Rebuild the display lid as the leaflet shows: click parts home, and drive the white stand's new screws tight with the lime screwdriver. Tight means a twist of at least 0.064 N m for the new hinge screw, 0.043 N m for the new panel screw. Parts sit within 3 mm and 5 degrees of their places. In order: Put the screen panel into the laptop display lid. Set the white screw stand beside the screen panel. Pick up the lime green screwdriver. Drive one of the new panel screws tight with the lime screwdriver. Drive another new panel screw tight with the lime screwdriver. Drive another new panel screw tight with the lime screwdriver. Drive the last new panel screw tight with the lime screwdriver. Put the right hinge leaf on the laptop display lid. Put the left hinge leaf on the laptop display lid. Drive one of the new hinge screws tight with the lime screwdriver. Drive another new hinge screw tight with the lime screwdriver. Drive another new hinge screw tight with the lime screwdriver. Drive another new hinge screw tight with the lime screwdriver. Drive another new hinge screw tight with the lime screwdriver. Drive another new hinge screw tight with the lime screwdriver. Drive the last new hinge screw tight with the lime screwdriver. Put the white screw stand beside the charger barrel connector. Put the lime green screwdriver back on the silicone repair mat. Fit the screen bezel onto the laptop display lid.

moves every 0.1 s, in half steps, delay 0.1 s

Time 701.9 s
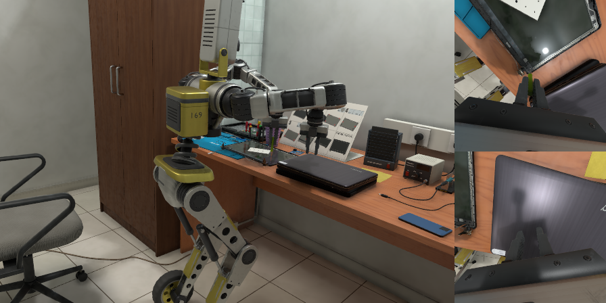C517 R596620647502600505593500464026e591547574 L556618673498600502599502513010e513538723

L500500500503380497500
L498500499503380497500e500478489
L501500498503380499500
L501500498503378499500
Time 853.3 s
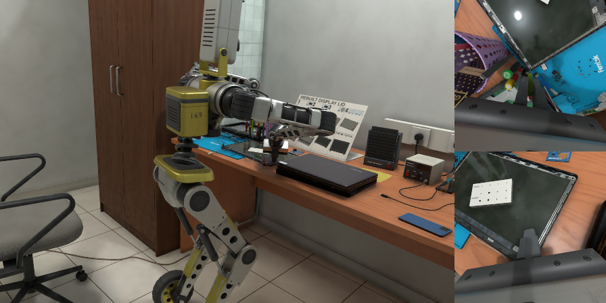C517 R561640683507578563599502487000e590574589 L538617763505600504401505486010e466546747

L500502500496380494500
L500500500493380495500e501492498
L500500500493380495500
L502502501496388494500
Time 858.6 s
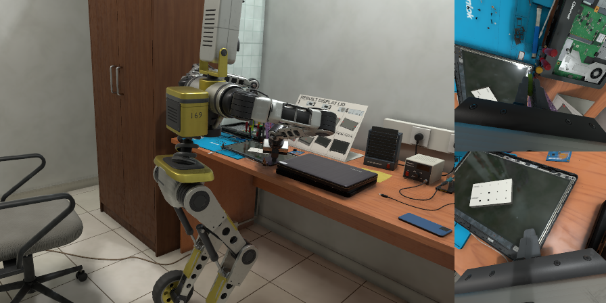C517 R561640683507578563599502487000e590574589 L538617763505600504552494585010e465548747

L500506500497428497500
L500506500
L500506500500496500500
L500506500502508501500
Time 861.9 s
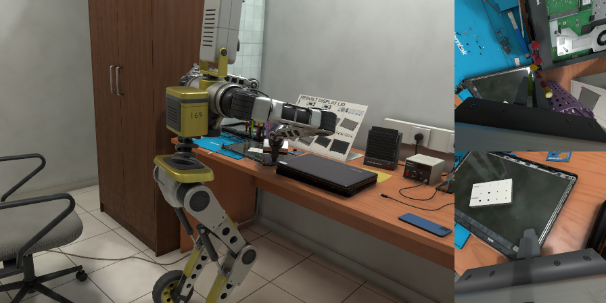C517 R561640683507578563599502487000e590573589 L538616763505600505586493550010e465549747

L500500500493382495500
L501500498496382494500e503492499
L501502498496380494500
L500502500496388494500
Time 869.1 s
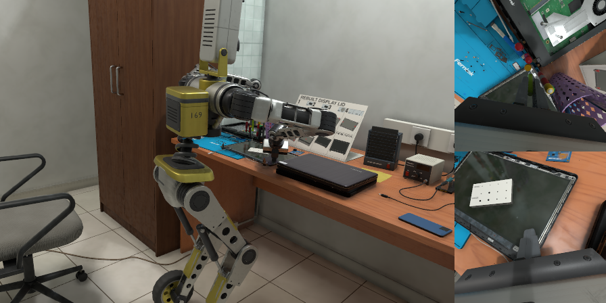C517 R561640683507578563599502487000e590573589 L538617763502600503600498495010e468549747

L500506500501582503500e500502500
L499506502501562503500
L499506502500526500500
hold
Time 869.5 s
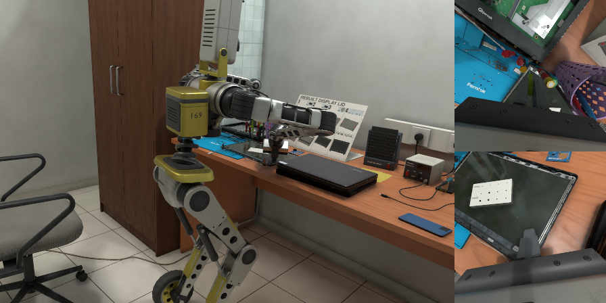C517 R561640683507578563599502487000e590573589 L538617763502600503590499457010e468549747

hold
L500506500501544503500
L500506500501582503500
L500506500501564503500
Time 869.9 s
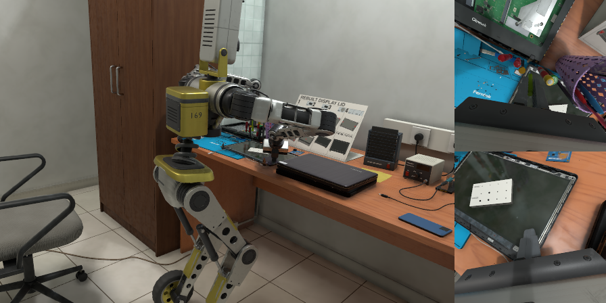C517 R561640683507578563599502487000e590573589 L538617763502600503574500432010e468550747

hold
hold
hold
L500506500501546503500e503494499
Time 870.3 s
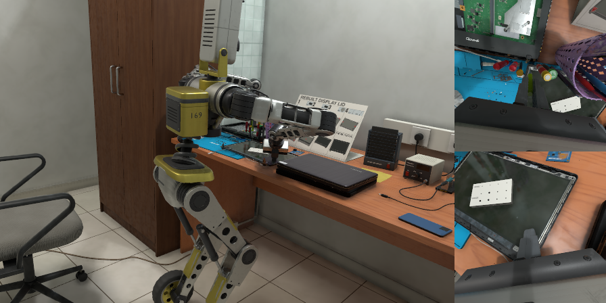C517 R561640683507578563599502487000e590573589 L539617763502600503566501425010e468550747

L500506500501584503500
L500506500501564503500
hold
hold
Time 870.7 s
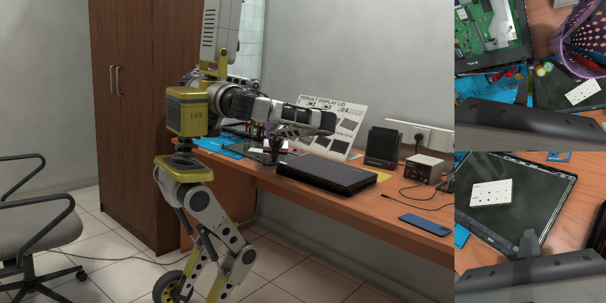C517 R561640683507578563599502487000e590573589 L539617763502600503532502405010e468550747

hold
L500498500500490500500
L500492500498482499500
L500492500498486499500
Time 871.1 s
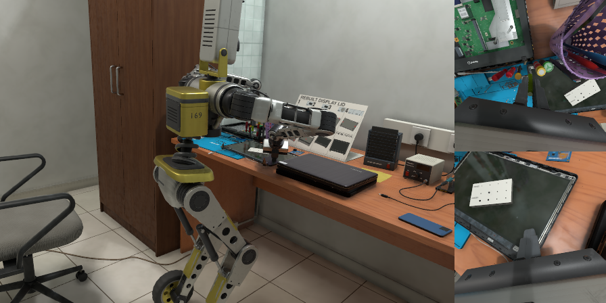C517 R561640683507578563599502487000e590574589 L539616763502600503539502408010e468550747

L501496503500494500500
hold
L500500500
hold
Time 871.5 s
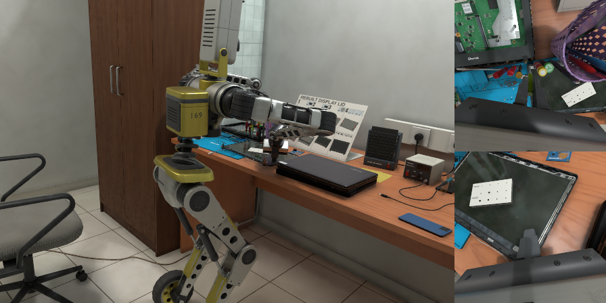C517 R561640683507578563599502487000e590573589 L539616763502600503541502409010e468549747

L497494497
L491486490
L476476472500494500500
L463472450500484500500
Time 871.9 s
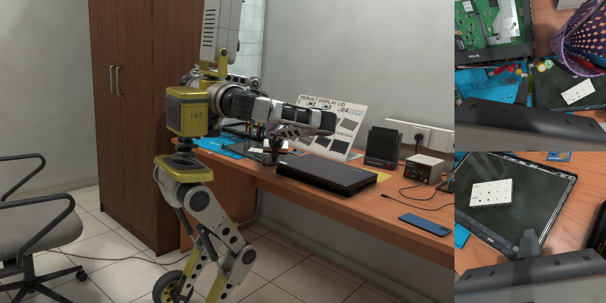C517 R561640683507578563599502487000e590573589 L536613760502600503542502409010e464548747

L467478433498458499500
L482488426497432501500
L500496423497410501500e507488498
L511500423498398499500e518484498
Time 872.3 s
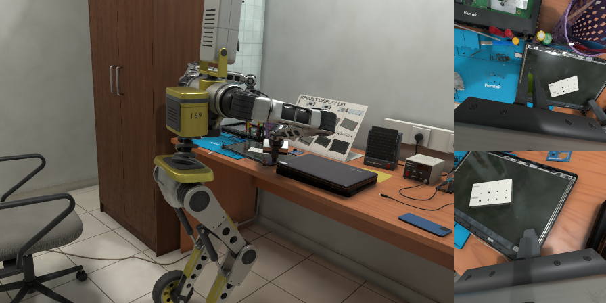C517 R561640683507578563599502487000e590574589 L532610745501600503578502438010e460547747

L513500424498394499500e524486498
L514500426498392499500e529488498
L515502424499392497500e534486495
L515502424499392497500e539484493
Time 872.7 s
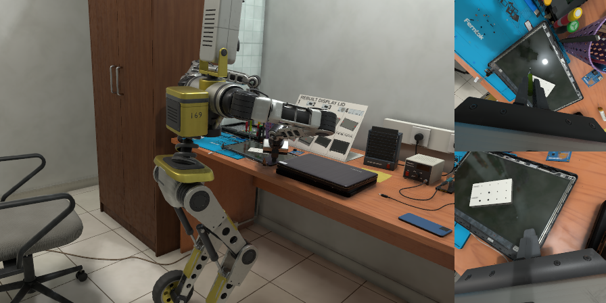C517 R561640683507578563599502487000e590574589 L535610729499600503599500512010e466544746

L514500426500394500500e541482492
L515500429500396500500e546482489
L513500441500414500500
L509500458500440500500
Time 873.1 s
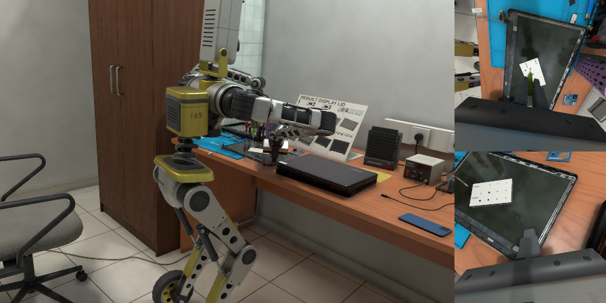C517 R561640683507578563599502487000e590573589 L538610714498600502566500575010e476540744

L503502480500466500500
hold
L500500500
hold
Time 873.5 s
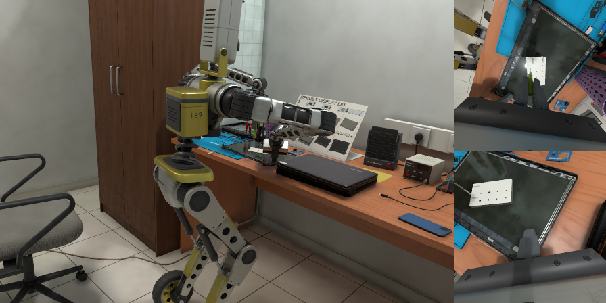C517 R561640683507578563599502487000e590573589 L538610711497600502554500584010e477540744

hold
L500510500
L500520500
L500526500
L500528500
L500518500
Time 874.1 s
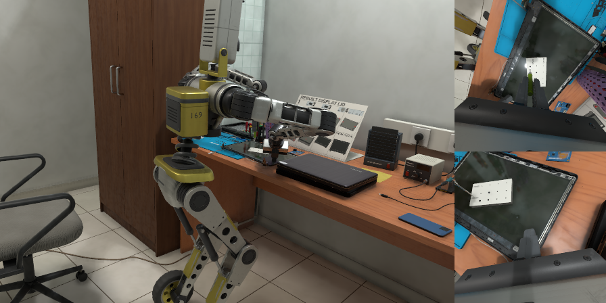C517 R561640683507578563599502487000e590573589 L538614711497600502554500584010e478542744

L500504500501500498500
L500490500
L500480500
L502478501
